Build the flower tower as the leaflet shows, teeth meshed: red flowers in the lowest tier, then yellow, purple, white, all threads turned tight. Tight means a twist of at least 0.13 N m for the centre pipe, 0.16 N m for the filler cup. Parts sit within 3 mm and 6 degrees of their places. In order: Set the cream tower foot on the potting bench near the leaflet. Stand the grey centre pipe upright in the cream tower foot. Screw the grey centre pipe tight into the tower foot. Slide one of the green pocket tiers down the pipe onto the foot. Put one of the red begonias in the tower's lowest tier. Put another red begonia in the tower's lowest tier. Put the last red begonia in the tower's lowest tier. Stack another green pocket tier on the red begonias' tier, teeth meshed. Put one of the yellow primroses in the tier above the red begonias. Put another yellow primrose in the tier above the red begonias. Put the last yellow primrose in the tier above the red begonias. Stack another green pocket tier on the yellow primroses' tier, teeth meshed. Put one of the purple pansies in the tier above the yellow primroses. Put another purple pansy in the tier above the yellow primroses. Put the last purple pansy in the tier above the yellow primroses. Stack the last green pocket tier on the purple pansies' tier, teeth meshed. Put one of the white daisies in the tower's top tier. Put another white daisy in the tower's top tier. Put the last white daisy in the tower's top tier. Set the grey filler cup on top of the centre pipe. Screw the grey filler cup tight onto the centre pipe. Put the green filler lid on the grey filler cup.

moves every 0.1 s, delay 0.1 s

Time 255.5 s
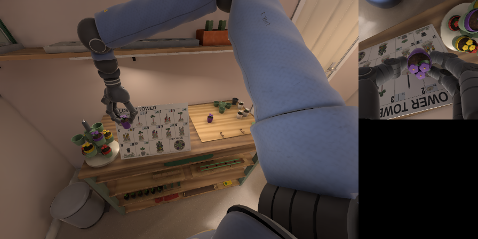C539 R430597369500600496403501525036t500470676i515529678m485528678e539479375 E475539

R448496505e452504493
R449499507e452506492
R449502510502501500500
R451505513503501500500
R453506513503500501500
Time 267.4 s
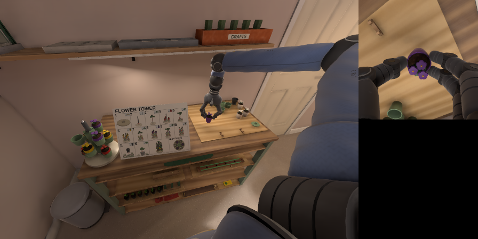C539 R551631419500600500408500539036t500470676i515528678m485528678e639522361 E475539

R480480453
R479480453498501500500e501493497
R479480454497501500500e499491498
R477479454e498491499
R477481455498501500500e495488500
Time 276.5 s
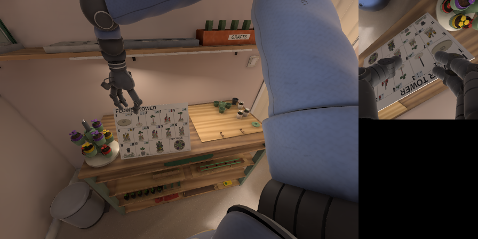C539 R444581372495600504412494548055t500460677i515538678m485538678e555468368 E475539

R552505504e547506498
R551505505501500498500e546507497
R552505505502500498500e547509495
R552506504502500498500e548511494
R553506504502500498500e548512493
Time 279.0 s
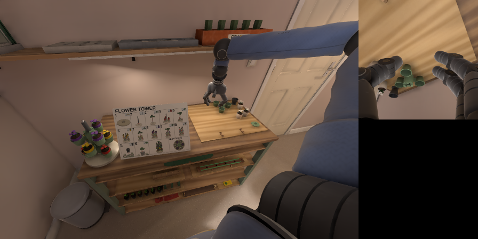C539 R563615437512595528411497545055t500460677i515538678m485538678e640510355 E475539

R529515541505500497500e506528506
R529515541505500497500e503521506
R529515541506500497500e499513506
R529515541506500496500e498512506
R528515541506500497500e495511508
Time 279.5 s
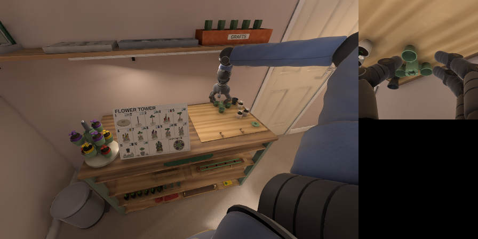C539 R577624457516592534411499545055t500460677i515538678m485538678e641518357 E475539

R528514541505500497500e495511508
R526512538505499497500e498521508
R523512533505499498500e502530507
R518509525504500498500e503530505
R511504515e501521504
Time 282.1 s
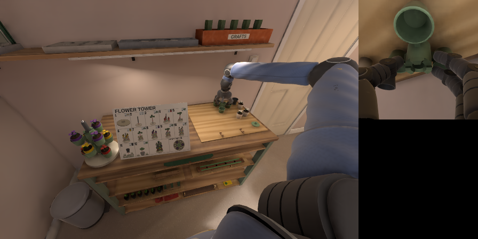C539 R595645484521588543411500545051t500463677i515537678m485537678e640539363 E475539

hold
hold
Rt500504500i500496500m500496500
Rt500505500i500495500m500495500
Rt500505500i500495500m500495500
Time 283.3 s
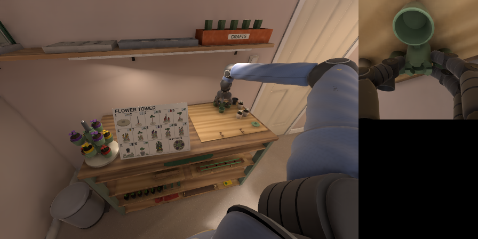C539 R595646484521588543411500545040t500468676i515530678m485531678e640540363 E475539

hold
Ri500493499m500493499
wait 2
R500491498
R499485497
R494479488
R487477477500500499500
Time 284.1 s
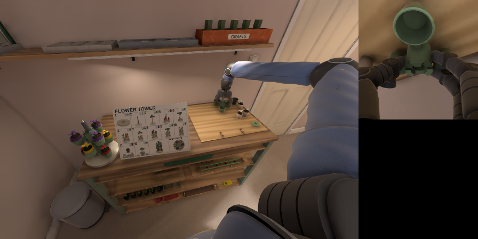C539 R595642483521588543411500545039t500468676i515530678m485530678e641539363 E475539

R481478466499499499500
R477481458498499500500e507495493
R475483454498500500500e505492494
R475483453498500500500
R475483453497500499500
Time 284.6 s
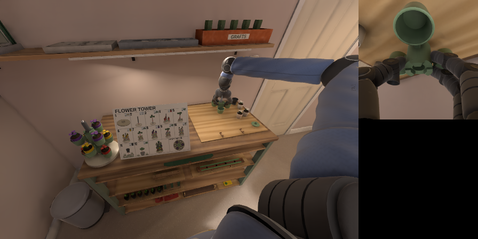C539 R582631460521588542410501543039t500468676i515530678m485530678e647535357 E475539

R476483454497500499500
R477485459497500500500e497487500
R480486465e494476500
R480486465498500500500e493470499
R479485462497500500500e491468499
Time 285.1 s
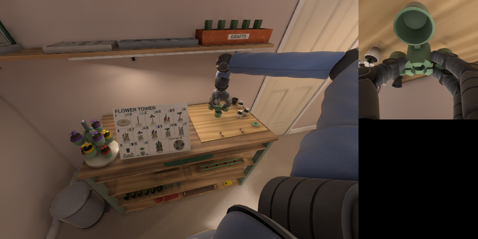C539 R572624440521589540410502543039t500468676i515530678m485530678e646529356 E475539

R478484458e489466499
R477483456498500499500e488465499
R475483454497499499500e486464499
R474483452e484465499
R474482453497500500500e483467499
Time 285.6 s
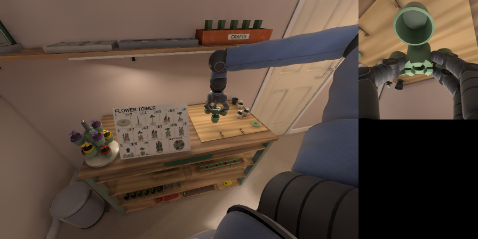C539 R559616417521590538409504542039t500468676i515530678m485530678e640510355 E475539

R475483454497500500500e481469500
R475482453497500500500e480470500
R474482452497500500500e478471500
R474483454497500500500e473464497
R472484457497499500500e468457494
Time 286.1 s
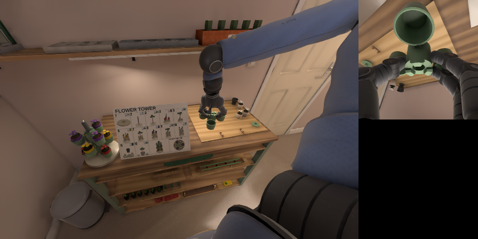C539 R546607391521591536409505541039t500468676i515530678m485530678e628491355 E475539

R472484462497499500500e469464495
R479488474e481481498
R487493486e491493500
R491495492e495498500
R490495493e495497500
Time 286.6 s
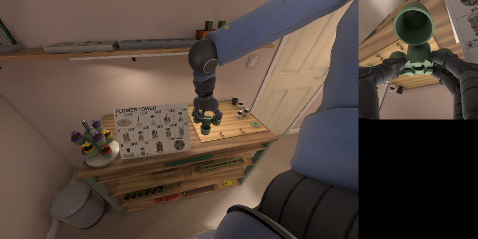C539 R535601377521592534409507540039t500468676i515530678m485530678e611473354 E475539

R490494492499500500500e493495499
R490494492e492491498
R488495492499499500500e483474487
R489495493e470453471
R482490490e462450467
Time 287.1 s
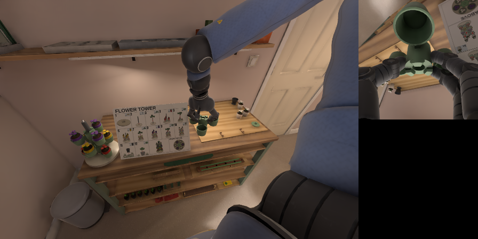C539 R530600374522592532408508539039t500468676i515530678m485530678e603464351 E475539

R470485485500499501500e471477489
R460484486499498501500e482507516
R455485493e478513523
R450485497499499501500
R447484496500498501500
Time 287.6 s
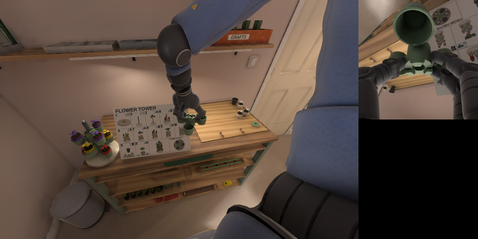C539 R511593369521592532408507537039t500468676i515530678m485530678e584452348 E475539

R447483495500497500500e458490500
R448485496e459491499
R449486498500498501500e462494499
R449487498500498502500e462496498
R449488497500498501500e461497498
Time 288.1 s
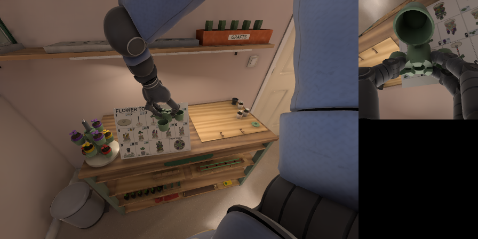C539 R482585368519592533406508534039t500468676i515530678m485530678e559447348 E475539

R447488496500498501500e459498497
R446489496500498501500e460499496
R447491495500497501500e460500496
R448492495e459502496
R448492495501498501500e459503494
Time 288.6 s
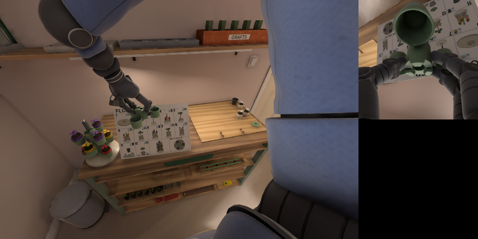C539 R450580366517593533405507530039t500468676i515530678m485530678e530445343 E475539

R448492496501498501500e460504493
R447492495500498501500e459505492
R446493494500497501500e458506490
R447493494501497501500e459507488
R447494493504496502500e459507485
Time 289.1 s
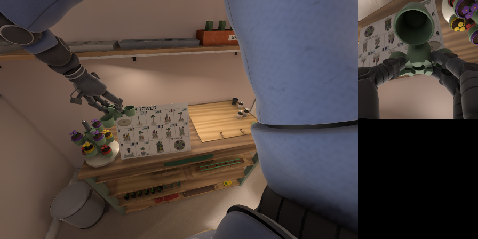C539 R424577365516593534404507526039t500468676i515530678m485530678e511447338 E475539

R448498490508493503500e458505480
R456500490510492503500
R469500491509493502500
R482500494506496502500
hold
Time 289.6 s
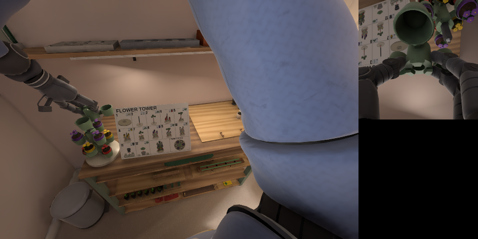C539 R400577361509588547401501516039t500468676i515530678m485530678e490449328 E475539

R500499499501499501500
hold
Rt500508498i500493498m500493498
hold
hold
R500500498
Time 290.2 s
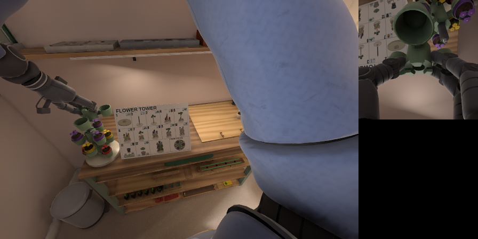C539 R400577361507587548401500515039t500468676i515530678m485530678e490449327 E475539

hold
hold
hold
R496499500
R490499501499500500500t500507498i500494498m500494498
R481501502498501500500t500506499e485509499
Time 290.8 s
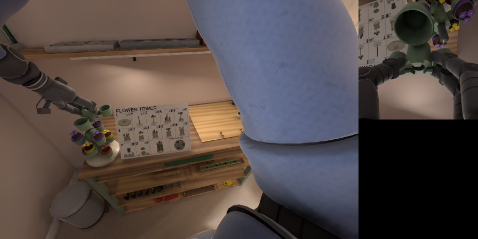C539 R399577361507587548401500515039t500468676i515530678m485530678e489449328 E475539

R474502504i500495499m500495499e479512497
R472503504499501501500e478514499
R476504502498501501500i500496499m500496499e481513501
R485506501
R494509500
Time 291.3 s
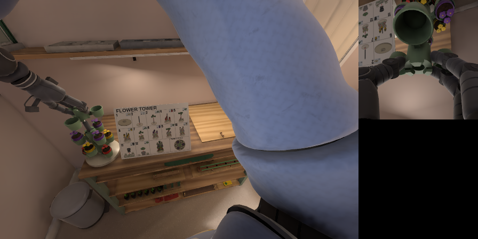C539 R386580364508589544402500518040t500468677i515530678m485530678e479456326 E475539

R499510500
R500511500t500506499
R500515499
R500520498
R500524499e491513507
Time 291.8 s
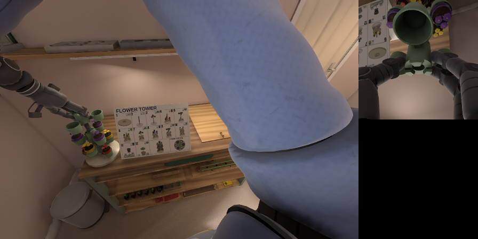C539 R385588364508589544402500517040t500468677i515530678m485530678e476461330 E475539

R500525499e490513506
R500519498
R500511499
R501506499
R501504499t500505499i500497499m500497499
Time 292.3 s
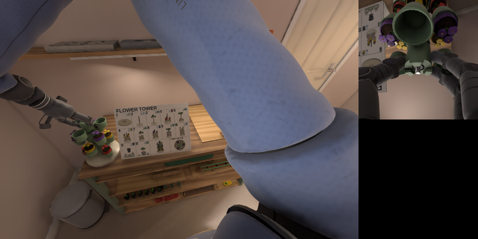C539 R385599364508589544402500517040t500468677i515530678m485530678e473465332 E475539

Rt500502500i500499500m500499500
R500498499t500499500i500501500m500501500
Rt500498500i500502500m500502500
Rt500496500i500503500m500503500
Rt500496500i500504500m500504500
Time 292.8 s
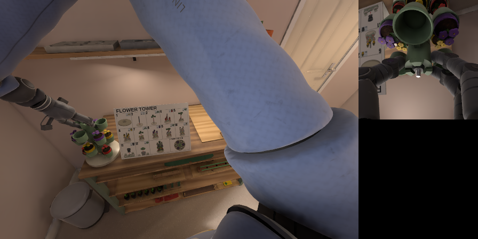C539 R385599364508589544402500517043t500466677i515531678m485532678e472466333 E475539

Rt500496500i500504500m500504500
Ri500503500
R500497499t500498499i500503500m500502500
R501490499
R502482501500501499500m500501500
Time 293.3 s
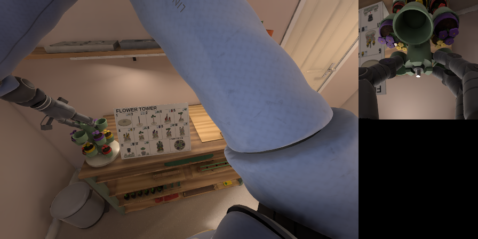C539 R385599364508589544401500517052t500461677i515536678m485536678e473465332 E475539

R506475511497503497500e506493497
R513472520495505496500
R527479518495506496500
R539490510497505497500e525492513
R548499501499503499500e532489514
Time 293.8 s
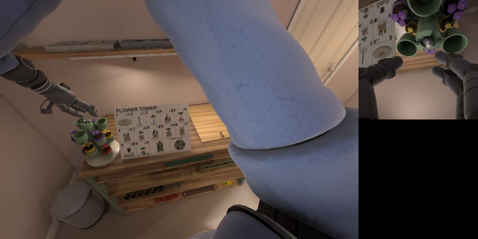C539 R392588371515591538403506523054t500461676i515537678m485537678e479461333 E475539

R552502494e537489516
R553503492500501500500e538490517
R553505492500502500500e537492516
R553506493500502500500e538493515
R553506493500502500500e538495513
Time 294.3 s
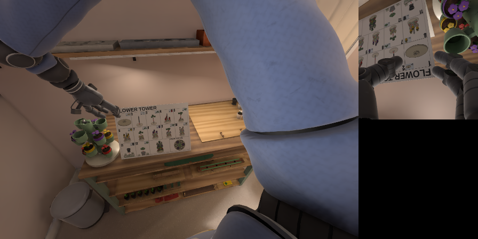C539 R423590369516591537404506527054t500461676i515537678m485537678e505453343 E475539

R552505494e537496512
R552506495500502500500e538497513
R552507497e539499513
R552507499500502499500e539500512
R553508500e540502511
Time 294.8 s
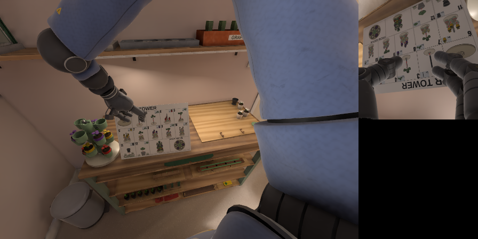C539 R453594367516591538405504530054t500461676i515537678m485537678e528450349 E475539

R552509501500501500500e542503511
R551509503500501500500e542505511
R552509504501502500500e544506510
R551509505e544508509
R552509505500502499500e547510509
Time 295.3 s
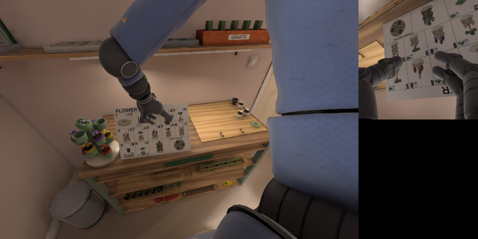C539 R482599369516591538405503532054t500461676i515537678m485537678e553452354 E475539

R551509505e548511508
R552510505501501500500e551513506
R551509508501501500500e553515505
R550509511501501500500e556519504
R547510514501501500500e557523502
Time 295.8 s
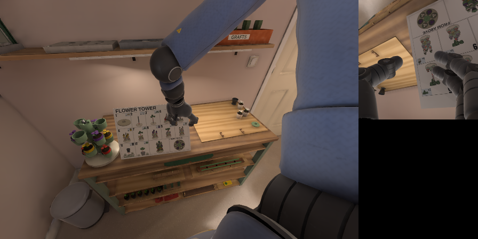C539 R508605373516591538406502534054t500461676i515537678m485537678e576457356 E475539

R547510516501501500500e559526500
R545508520501501500500e560528497
R542507522e560533496
R538508523502501500500e560542497
R535507524e559548497
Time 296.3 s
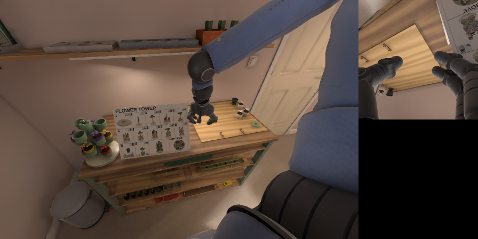C539 R536611385515591538406500535054t500461676i515537678m485537678e617477354 E475539

R535507524502500500500e557552494
R535507526e557552490
R536507527502500500500e552555487
R538507528502501500500e551557483
R540508529502501501500
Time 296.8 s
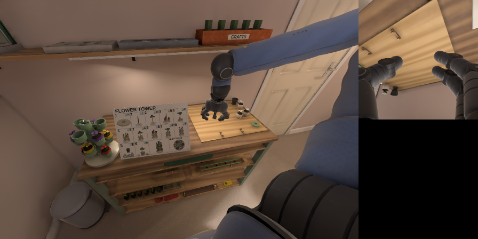C539 R556616400513591540406498535054t500461676i515537678m485537678e647506347 E475539

R541509530
R541508531503500500500
R541508532503500500500e535560475
R542508531e529562477
R543509531502501501500e523557477
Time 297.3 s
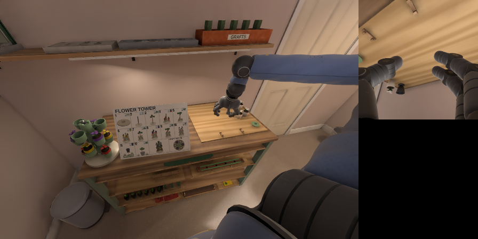C539 R578623417510590542406495535054t500461676i515537678m485537678e666537335 E475539

R543509531
R544508532503501500500
R542507531503500500500
R542507531503500501500
R542507531
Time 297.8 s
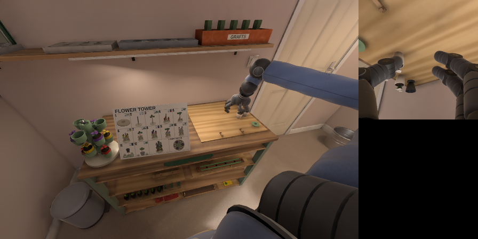C539 R602629435509590543407492535054t500461676i515537678m485537678e673555324 E475539

R539507529503501501500
R536505527
R526502520502500500500
R516500512
R507498505
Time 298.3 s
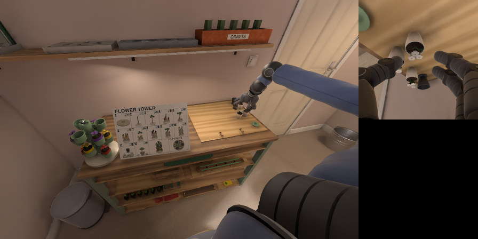C539 R619633448507589545407490535054t500461676i515537678m485537678e674558321 E475539

R501497501
hold
R499498499501500500500
hold
R499502499
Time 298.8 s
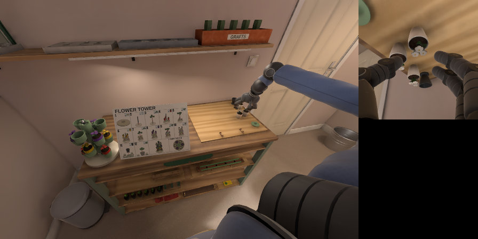C539 R621633450508588546407490535054t500461676i515537678m485537678e675558321 E475539

R499507500t500503500i500498500m500498500
R498513500
R498516500i500498500
R499515500t500502500i500497500m500497500
R499512499t500501500i500499500m500499500
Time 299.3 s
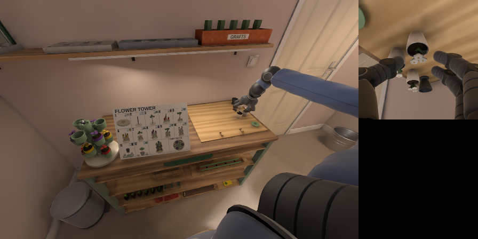C539 R621639450508588546407490535050t500463676i515536678m485536678e675558321 E475539

R499507498
R499503499
R499500499
hold
Rt500504500i500496500m500496500
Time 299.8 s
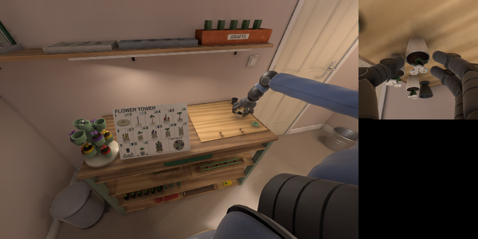C539 R621644450508588546407490535048t500464676i515535678m485534678e674558321 E475539

Ri500495500m500495500e501496499
Rt500504500i500495500m500495500
Rt500501500i500499500m500499500
Rt500504499i500497499m500497499
Rt500508498i500494498m500495498
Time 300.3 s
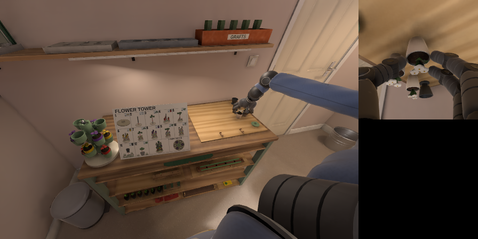C539 R621644450507588546407489535040t500467676i515531678m485530678e675558321 E475539

Rt500508498i500493498
Rt500508498i500492498m500495499
hold
Ri500491498
hold
hold
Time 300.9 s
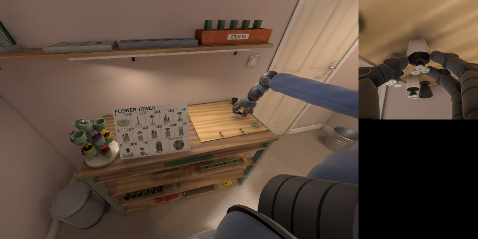C539 R621644450507588546407489535034t500470676i515531678m485523676e675558321 E475539

Rt500506499m500500501
R499498499i500492499m500501501
Rt500505499i500493499
Rt500504499i500494499m500501500
Rt500503499m500502500
Rt500502500i500495499
Rm500502501
R498492498i500494499
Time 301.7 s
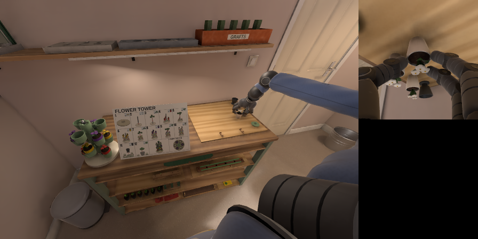C539 R621644451507588546407489535036t500470676i515531678m485525677e674558321 E475539

R497481497t500503499m500501500
R488475490500500501500t500504499i500495499
R473478480t500503499
R463482474499500501500i500496499
R458484472498500501500i500495499
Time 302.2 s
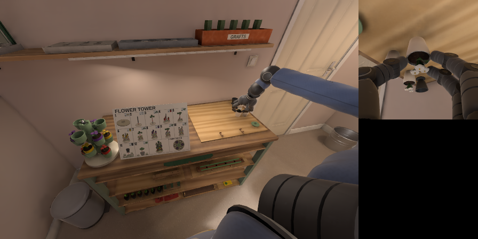C539 R614636446506588547407488535036t500469677i515530678m485526677e675558321 E475539

R458486471498499501500t500504499
R458486470498499501500m500499500
R457485469498500502500
R457485470498500502500
R458485471
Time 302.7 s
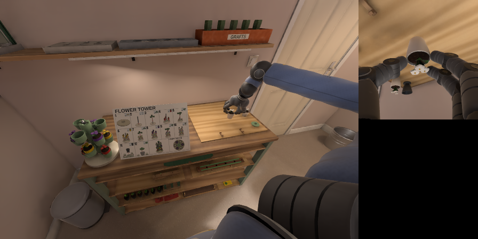C539 R592628430504589545407487535036t500469677i515530678m485526677e672553326 E475539

R457486470498499501500
R458486470497499502500e488482517
R459486471m500501500e488476517
R460485472498500502500e484472518
R459485471e483471519
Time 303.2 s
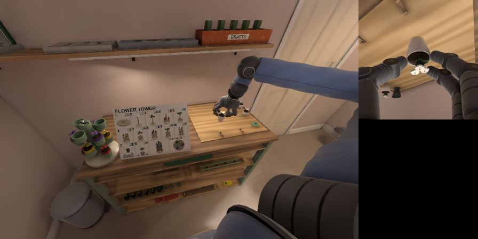C539 R569621414502590543407486534036t500469677i515530678m485525677e665542336 E475539

R457485470498499501500e479468521
R457486470497499502500e476466520
R457485470m500499500e474466520
R458485470498499502500e472468519
R457485471
